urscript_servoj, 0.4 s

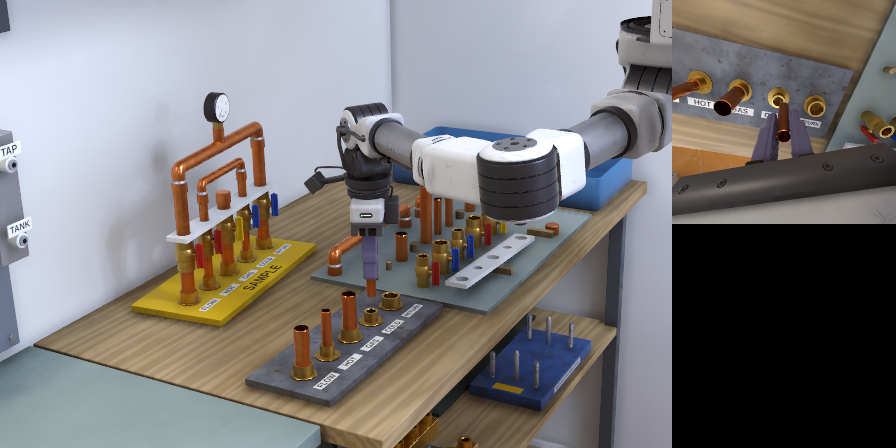R joints -83 87 94 120 95 88 118, 626 165 101, 0 -1 -100, 42 -91 1, 14. Torso joints 683. Base. Camera -157 1541 756, 49 -80 -34, -86 -51 -4
servoj([-1.4563, 1.5138, 1.6444, 2.0921, 1.6529, 1.5311, 2.0649])
rq_move(222)
set_torso([0.683])
set_base([0.000, 0.000, 0.0000])

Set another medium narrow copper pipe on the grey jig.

servoj([-1.4732, 1.5084, 1.6625, 2.0857, 1.6674, 1.5204, 2.0870])
rq_move(255)
